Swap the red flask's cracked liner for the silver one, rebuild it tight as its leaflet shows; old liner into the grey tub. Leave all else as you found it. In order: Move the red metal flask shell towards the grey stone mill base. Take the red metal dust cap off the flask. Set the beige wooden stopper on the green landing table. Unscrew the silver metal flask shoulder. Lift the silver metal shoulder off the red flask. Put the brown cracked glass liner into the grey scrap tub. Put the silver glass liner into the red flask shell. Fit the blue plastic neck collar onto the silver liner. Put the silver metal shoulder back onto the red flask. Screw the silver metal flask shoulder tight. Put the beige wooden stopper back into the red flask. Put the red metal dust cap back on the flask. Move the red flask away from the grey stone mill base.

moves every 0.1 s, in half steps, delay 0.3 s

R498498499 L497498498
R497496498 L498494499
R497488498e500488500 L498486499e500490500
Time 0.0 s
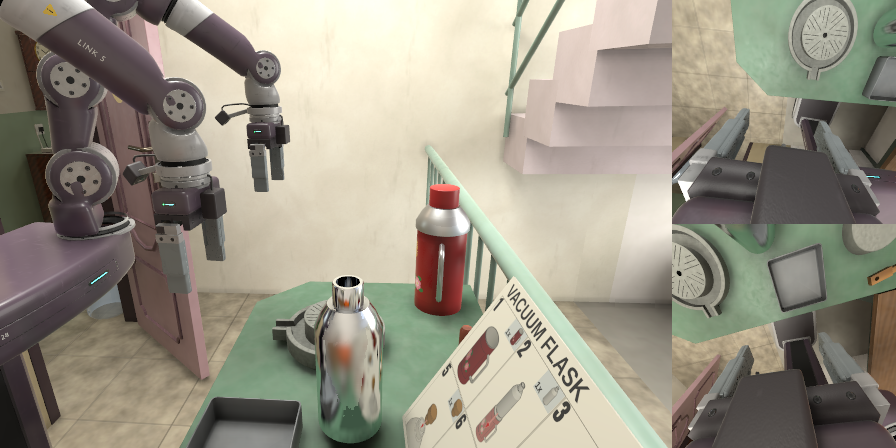C520 R452567386500600499483499402094e402470359 L464555470500600500483501402094e409465445

R498476499e500478500 L497476498e500478500
R498466499e502468501 L497466498e500466500
R497458498e500460500 L497458498e500460500
R497450498e497456498 L498450499e498456499
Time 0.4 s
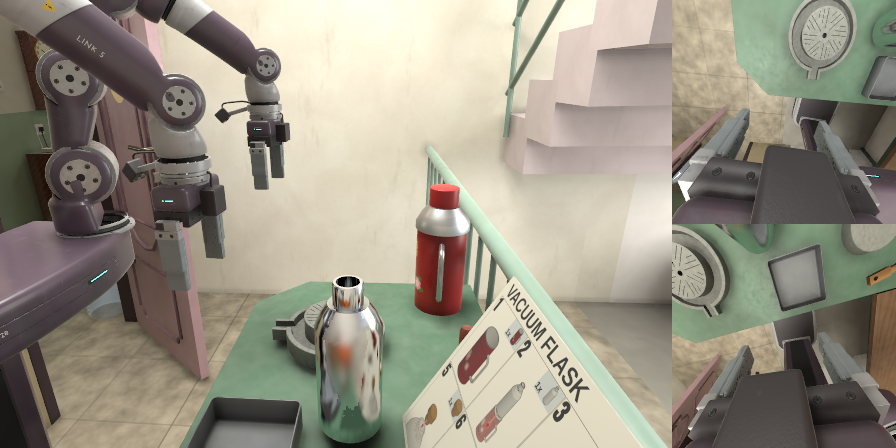C520 R452565386500600499483499402094e401469359 L465553470500600500483500402094e409464445

R497448498e497456498 L498448499e497456498
R498452499e498456499 L497450498e498456499
R498456499e500458500 L497454498e498458499
R498456499e500458500 L498456499e500458500
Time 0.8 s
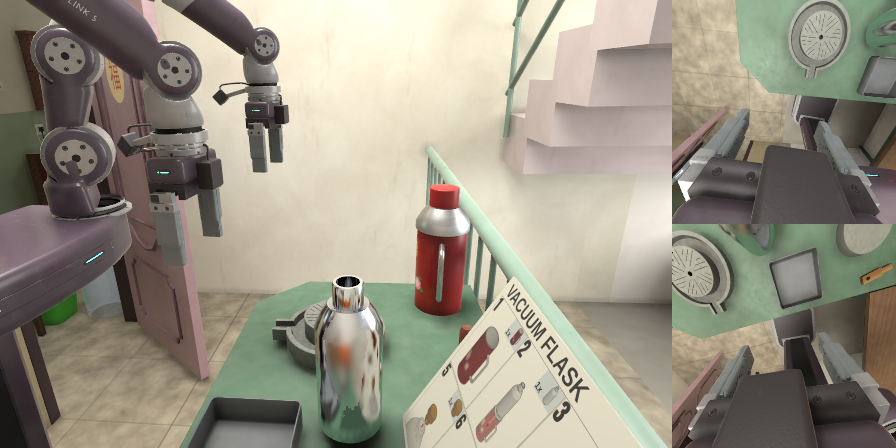C520 R452555386500600499483499402094e401461359 L465543470500600500483500402094e409456444

R497456498e500458500 L498456499e500458500
R497456498e500458500 L497456498e500458500
R497456498e500456500 L497454498e500456500
R497456498e502456501 L497454498e500456500
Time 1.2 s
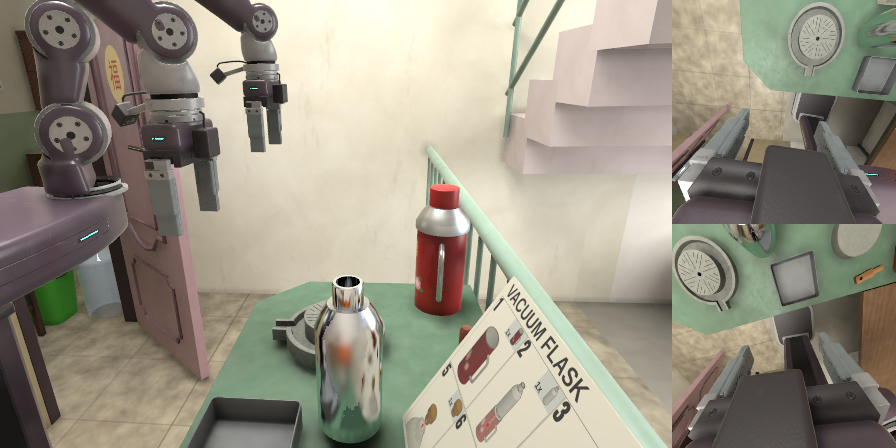C520 R452546386500600499483499402094e401451358 L465534470500600500483500402094e408446444

R498456499e502456501 L497456498e500458500
R498456499e500458500 L498456499e500458500
R497456498e500458500 L498456499e500458500
R497458498e500458500 L497458498e500460500
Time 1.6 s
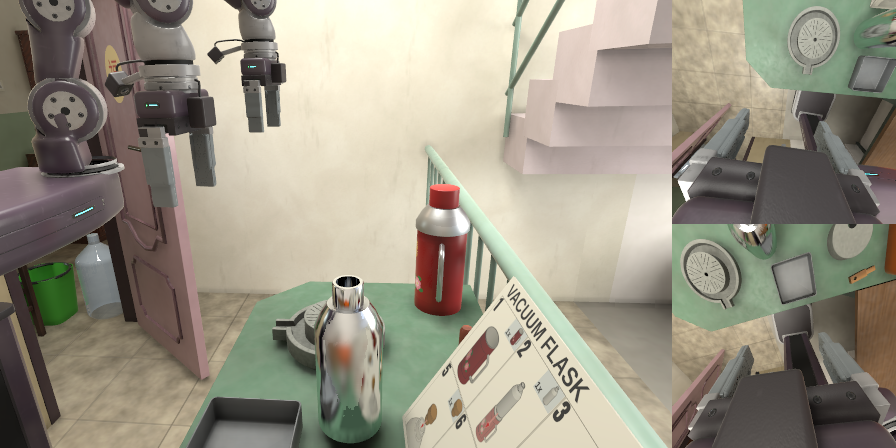C520 R452536386500600499483499402094e401442358 L464524470500600500483500402094e408436444

R497460498e500460500 L497458498e500460500
R498458499e500460500 L498456496e500460500
R498458499e500458500 L497456498e500460500
R497456498e500458500 L498456499e500458500
